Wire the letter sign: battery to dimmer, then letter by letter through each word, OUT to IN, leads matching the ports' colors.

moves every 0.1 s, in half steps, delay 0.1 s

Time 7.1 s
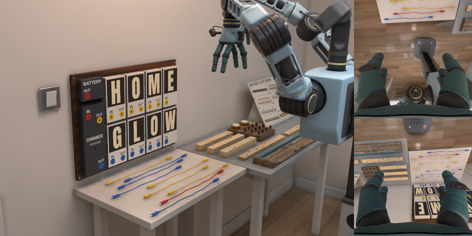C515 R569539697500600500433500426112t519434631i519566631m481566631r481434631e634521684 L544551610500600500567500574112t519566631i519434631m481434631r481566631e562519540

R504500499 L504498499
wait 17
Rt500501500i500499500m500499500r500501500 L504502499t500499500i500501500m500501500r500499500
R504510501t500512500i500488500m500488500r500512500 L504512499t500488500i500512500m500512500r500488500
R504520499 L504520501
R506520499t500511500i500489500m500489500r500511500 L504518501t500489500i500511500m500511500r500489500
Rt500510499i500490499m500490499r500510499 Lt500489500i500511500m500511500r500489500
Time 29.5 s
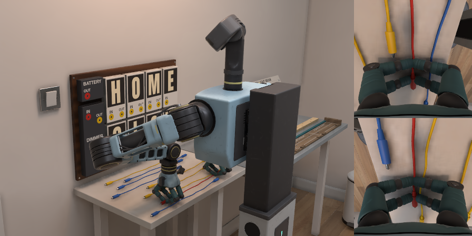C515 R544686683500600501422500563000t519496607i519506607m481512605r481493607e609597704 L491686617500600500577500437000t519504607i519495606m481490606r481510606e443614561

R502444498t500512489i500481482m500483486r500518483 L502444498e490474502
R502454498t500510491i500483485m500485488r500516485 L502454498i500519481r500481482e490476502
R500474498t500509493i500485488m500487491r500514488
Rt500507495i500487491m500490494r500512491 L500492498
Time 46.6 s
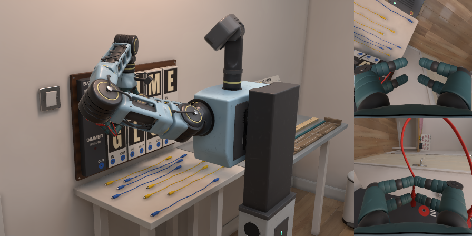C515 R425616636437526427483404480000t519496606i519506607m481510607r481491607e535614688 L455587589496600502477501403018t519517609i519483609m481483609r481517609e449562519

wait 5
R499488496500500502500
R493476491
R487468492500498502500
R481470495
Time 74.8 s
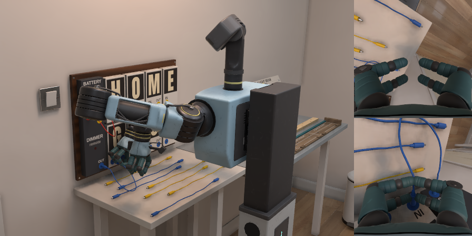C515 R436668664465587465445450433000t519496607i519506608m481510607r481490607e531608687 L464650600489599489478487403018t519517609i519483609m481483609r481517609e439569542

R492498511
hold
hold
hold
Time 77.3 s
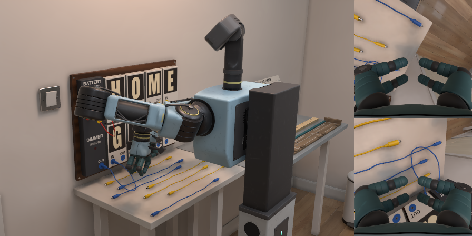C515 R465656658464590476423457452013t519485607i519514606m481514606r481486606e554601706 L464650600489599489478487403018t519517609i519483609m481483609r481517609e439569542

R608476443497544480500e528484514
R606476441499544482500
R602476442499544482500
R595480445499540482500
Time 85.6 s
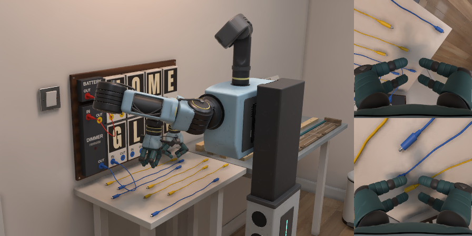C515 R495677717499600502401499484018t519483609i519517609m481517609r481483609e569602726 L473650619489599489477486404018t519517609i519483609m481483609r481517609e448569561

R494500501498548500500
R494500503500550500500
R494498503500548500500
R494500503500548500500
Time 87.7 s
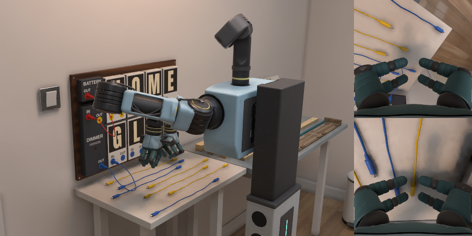C515 R491680719500600500427500569018t519483609i519517609m481517609r481483609e565606723 L473650619489599489477486404018t519517609i519483609m481483609r481517609e448569561

R502528498
R502528500
R502526500
R504520499
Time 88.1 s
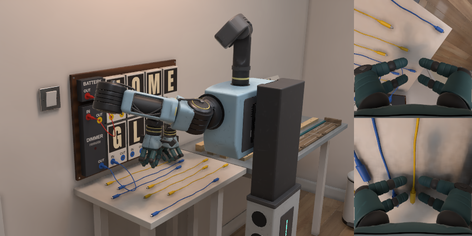C515 R491685719500600499428501570018t519483609i519517609m481517609r481483609e564608722 L473650619489599489477486404018t519517609i519483609m481483609r481517609e448569561

hold
Rt500505500i500495500m500496500r500505500
Ri500496501m500496501r500504501
Ri500496501m500496501r500504501
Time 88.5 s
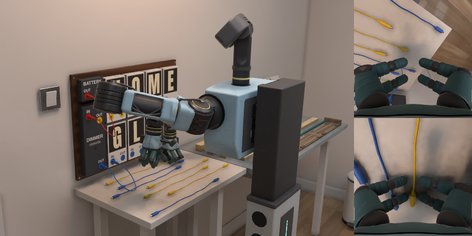C515 R491686719500600500428500569014t519485608i519515608m481516608r481485608e564609722 L473650619489599489477487404018t519517609i519483609m481483609r481517609e448569561

Rt500504501i500496501m500496501r500504501
Rt500504501i500496501m500498501r500499501
Rt500504501i500496501m500501501
Rt500504501i500496501
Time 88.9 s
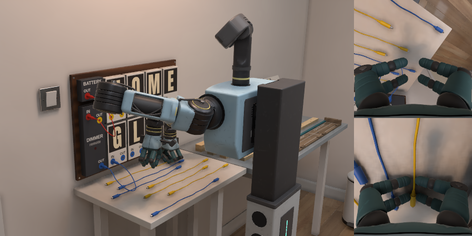C515 R491686719500600500428500569003t519491608i519510608m481512608r481488608e564609722 L473650619489599489477487404018t519517609i519483609m481483609r481517609e448569561

Rt500504501i500496501
Rt500504501i500496501
Rt500504501i500496501
Rt500500501i500500501
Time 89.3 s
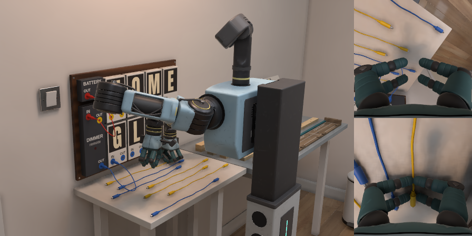C515 R491686719499600499428500569000t519494609i519508609m481513608r481487608e564609722 L473650619489599489477487404018t519517609i519483609m481483609r481517609e448569561

Rt500506495i500491493m500490494r500509494
Rt500511490i500483484m500482486r500518486
Rt500515485i500478477m500478479r500522479
R502502500t500513487i500479479m500480481r500520481
R504490499t500513488m500481482
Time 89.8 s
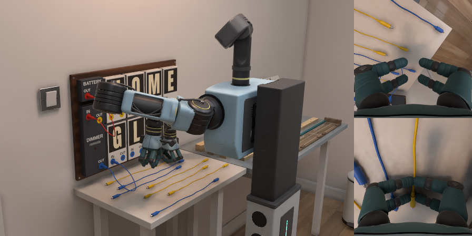C515 R491686719500600499428500570000t519496607i519506607m481510606r481490606e564609722 L473650619489599489477487404018t519517609i519483609m481483609r481517609e448569561

R502476500i500480480
R502460500
R502460500
R502472498
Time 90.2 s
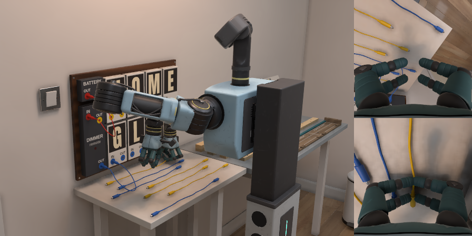C515 R491682719500600499428500570000t519496607i519506607m481510606r481490606e565607723 L473650619489599489477486404018t519517609i519483609m481483609r481517609e448569561

hold
hold
hold
hold
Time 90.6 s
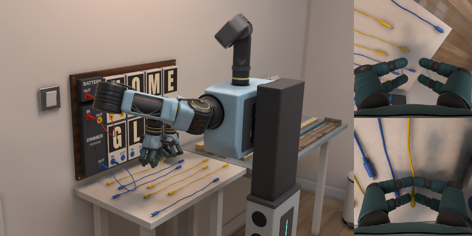C515 R491680719500600499428500570000t519496607i519506607m481510606r481490606e565606723 L473650619489599489477486404018t519517609i519483609m481483609r481517609e448569561

R519484503502502500500 L519506519502494500500
R536470509502504500500 L537512541502486500500
R555452518500508500500e552470524 L559520568504476499500
R568442524500508500500 L572526586506470499500
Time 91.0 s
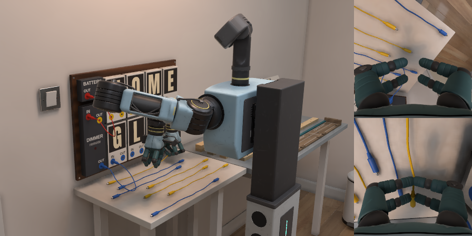C515 R495675720500600500430500571000t519496607i519506607m481510606r481490606e570604726 L478652625490599489484487402018t519517609i519483609m481483609r481517609e447569571

R579434526500510500500 L582530599506468499500
R584434530500510498500 L587532604508466497500e527526637
R584442535500508498500 L589532606508464497500e536526630
R586452543500506498500 L589532606510464496500e547530622
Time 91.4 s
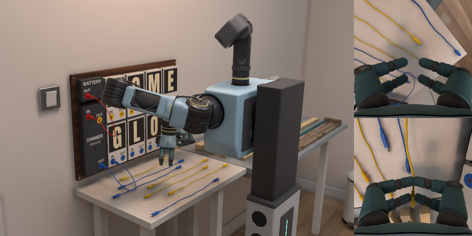C515 R509665726499600501434499575000t519496607i519506607m481510606r481490606e585598730 L492658643493599489504490401018t519517609i519483609m481483609r481517609e451573594

R587466553500504498500 L587530606510464496500
R590474561 L581530605510464496500
R589480565 L556530603510464498500
R587484565 L528528601510464498500
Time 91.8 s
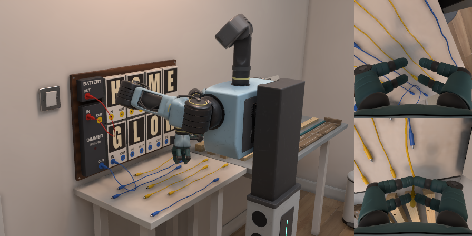C515 R524660736500600500435499576000t519496607i519506607m481510606r481490606e600594729 L505663661496600492525493404018t519517609i519483609m481483609r481517609e461579613

R580486558 L485526597510464498500
R569486550 L448524593510464498500e520530523
R545490531 L417522592510464498500e512526514
R523494515 L400522588508464499500e517530516
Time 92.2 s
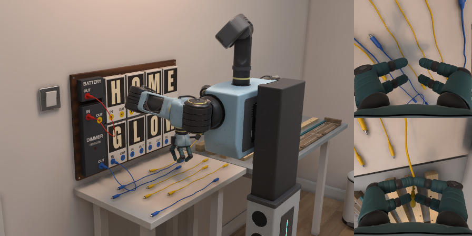C515 R536658746500600500435500576000t519496607i519506607m481510606r481490606e610592727 L500668678498600495546497411018t519517609i519483609m481483609r481517609e465585618

L396526585508466499500e521536519
L401534576508468499500
R502500498 L415542564506476501500
L433544549506482501500
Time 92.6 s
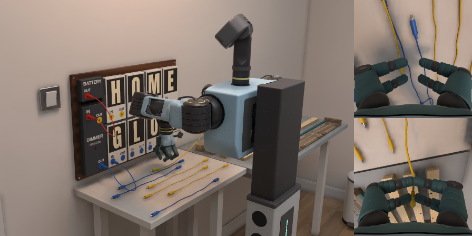C515 R537658746500600500435500576000t519496607i519506607m481510606r481490606e610592727 L483673692501600498561498421018t519517609i519483609m481483609r481517609e470592622

L458532527
L477518510
hold
hold
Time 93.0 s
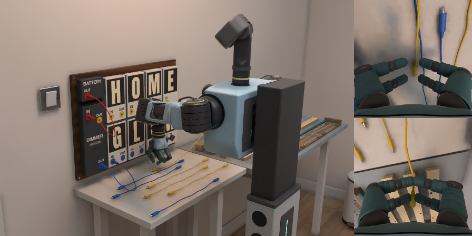C515 R537658746500600500435500576000t519496607i519506607m481510606r481490606e610592727 L478678696500600500565499424018t519517609i519483609m481483609r481517609e473596624

hold
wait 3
L497498496
hold
hold
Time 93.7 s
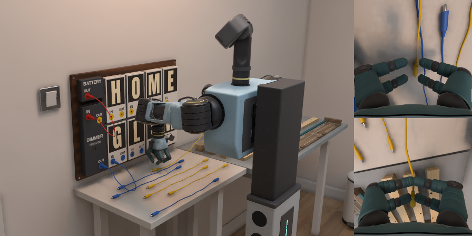C515 R537658746500600500435500576000t519496607i519506607m481510606r481490606e610592727 L478678696500600500565500424018t519517609i519483609m481483609r481517609e473596624

hold
L490508477500506500500
L482516462500512500500
L482524464
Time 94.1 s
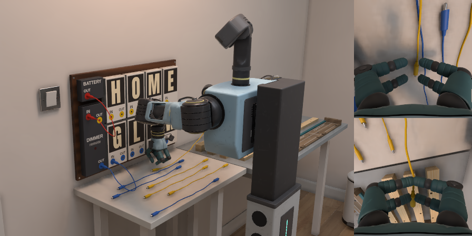C515 R537658747500600500435500576000t519496607i519506607m481510606r481490606e610592727 L477678695500600500563500423018t519517609i519483609m481483609r481517609e470596622

L491526479500506500500
L498528490
L502526498
L502520498
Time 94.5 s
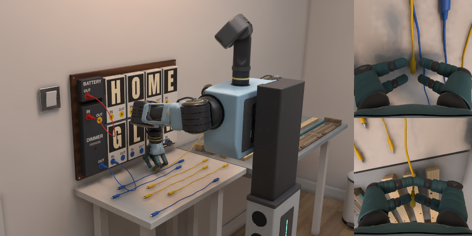C515 R537658746500600500435500576000t519496607i519506607m481510606r481490606e610592727 L475683691500600500560500420018t519517609i519483609m481483609r481517609e470599621

L500512498
L504504499
L509502505
L520502513
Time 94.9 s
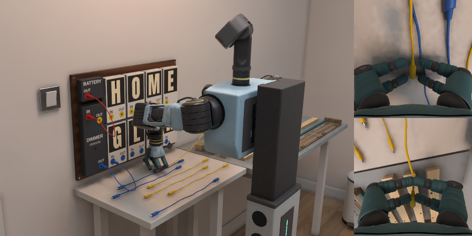C515 R537657746500600500435500576000t519496607i519506607m481510606r481490606e610592727 L475685692500600500560500420017t519517608i519483609m481483609r481517609e471600621

L532502521
L529506518
L518512509t500501502
L508512501
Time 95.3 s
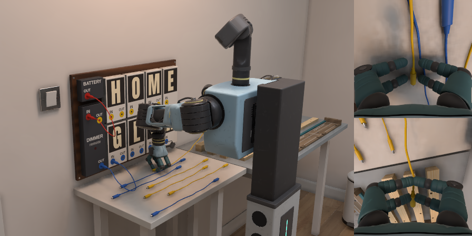C515 R537658746500600500435500576000t519496607i519506607m481510606r481490606e610592727 L479685695500600500560500420016t519516607i519484609m481483609r481517609e474601624

Lt500497502i500505500m500505500r500495500
Lt500497502
Lt500502501
Lt500503502i500505501m500504501r500496501
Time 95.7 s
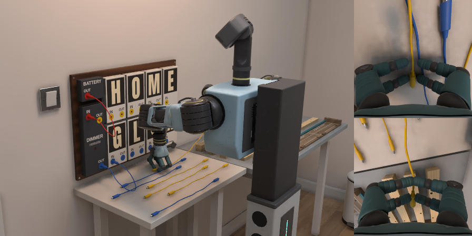C515 R537657746500600500435500576000t519496607i519506607m481510606r481490606e610592727 L480686695500600500560500420010t519513607i519487609m481487608r481513608e475602624

Li500504501m500499501r500500501
Li500504501
Li500504501
Li500504501
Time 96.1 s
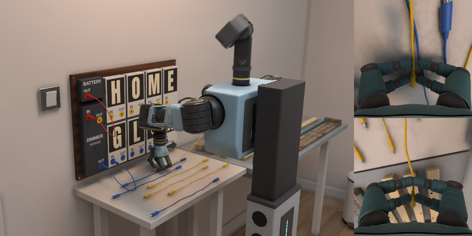C515 R537658746500600500435500576000t519496607i519506607m481510606r481490606e610592727 L479686695500600500560500420006t519514607i519492609m481488608r481512608e475602624

Li500504501
Li500504501
Li500505501
Lt500499501i500503497m500504498r500496498
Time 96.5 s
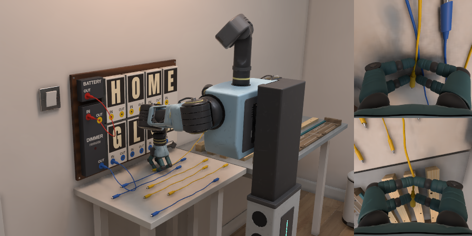C515 R537657746500600500435500576000t519496607i519506607m481510606r481490606e610592727 L479686695500600500560500420002t519514607i519497609m481487608r481512608e475602624

Lt500493496i500511489m500513490r500487490
Lt500487491i500517480m500521481r500480481
L502506500t500487490i500518479m500521480r500479480
L500496500i500517481m500521481
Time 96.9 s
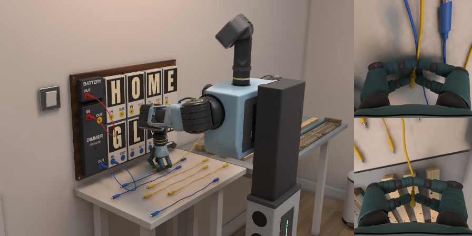C515 R537657746500600500435500576000t519496607i519506607m481510606r481490606e610592727 L480686695500600500560500420000t519512606i519500606m481490607r481510607e475602624

L500486498t500487491e498484502
L500470498t500487490r500480481
L501458496
L501464496r500479480
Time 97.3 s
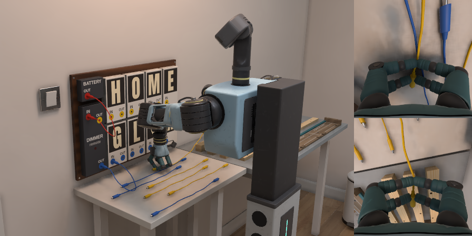C515 R537658747500600500435500576000t519496607i519506607m481510606r481490606e610591727 L480683695500600500560500420000t519512606i519500607m481490607r481510607e473598624

hold
Lm500520480
Li500518480
hold
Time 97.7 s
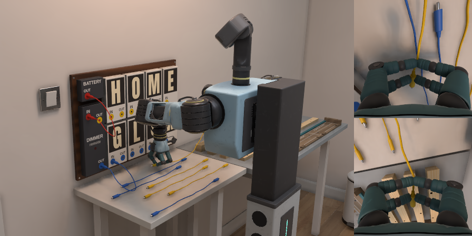C515 R537658746500600500435500576000t519496607i519506607m481510606r481490606e610591727 L480680695500600500560500420000t519512606i519500607m481490607r481510607e473597624

hold
hold
hold
hold
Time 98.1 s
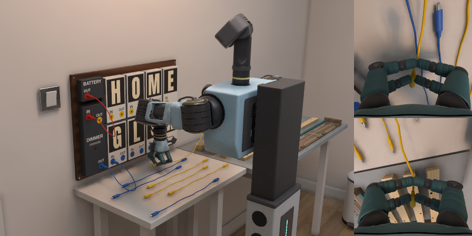C515 R537658746500600500435500576000t519496607i519506607m481510606r481490606e610591727 L480680695500600500560500420000t519512606i519500607m481490607r481510607e473597624

hold
hold
hold
hold
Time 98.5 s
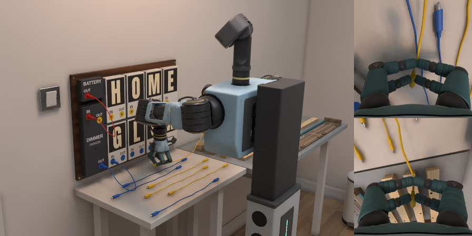C515 R537658746500600500435500576000t519496607i519506607m481510606r481490606e610591727 L480680695500600500560500420000t519512606i519500607m481490607r481510607e473597624

hold
hold
R484498486501492504500 L498484486498506500500
R468496475501482506500 L492468475494514501500
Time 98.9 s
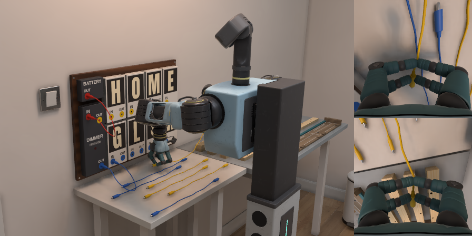C515 R537658746500600500435500576000t519496607i519506607m481510606r481490606e610591727 L480680695500600500560500420000t519512606i519500607m481490607r481510607e472597623

R449494459500470510500 L488450461492524499500
R438494451500462514500 L484440452488530500500
R429494444500458516500 L482432446486532500500
R426494443500456516500e461504510 L481428444486534500500e471452472
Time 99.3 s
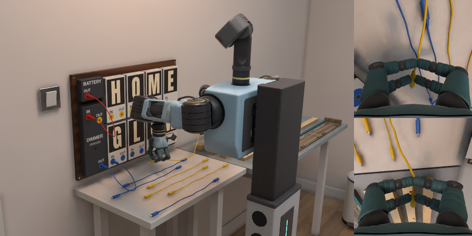C515 R528657740494600500422495563000t519496607i519506607m481510606r481490606e606593728 L478672689499600495548496413000t519512606i519500607m481490607r481510607e466590619

R426490441500454516500 L479428443484536500500e474450474
R428484438501454518500 L479428443484536500500
R431474434501454518500 L475430443484536500500
R436464429501454518500 L473432443484536500500
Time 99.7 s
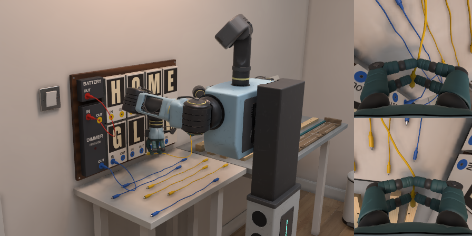C515 R515655730485599497409487540000t519496607i519506607m481510606r481490606e599594730 L474659679497599487529489405000t519512606i519500607m481490607r481510607e461582613

R440454424500454516500 L469436444484536500500
R443448422500454516500 L467438444484536500500
R443444420500452516500e458488504 L465438447484536500500
R445442419501452518500 L463440447484536502500
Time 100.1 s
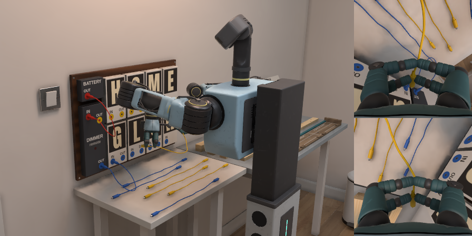C515 R504648717477597492403478513000t519496607i519506607m481510606r481490606e592593730 L469648670493598480508480402000t519512606i519500607m481490607r481510607e457576607

R445442419501454518500 L463440447484536502500
R445442419500454516500 L463440447484536502500
R445442421500454516500 L463438447484536500500
R445442421500454516500 L461438447484536500500e493464467
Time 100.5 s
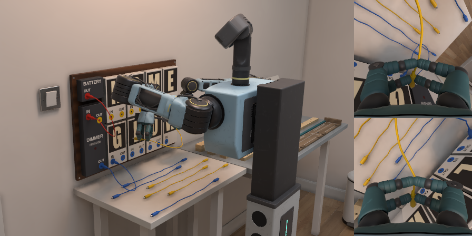C515 R494638703470594485406468486000t519496607i519506607m481510606r481490606e583591730 L462638661486596474488472405000t519512606i519500607m481490607r481510607e455570601

R445442421499454516500 L461438447484536500500
R446442423499454516500 L461438447484534502500
R444444426499454518500 L460440450484534502500
R443448432501454518500 L457446456484534502500
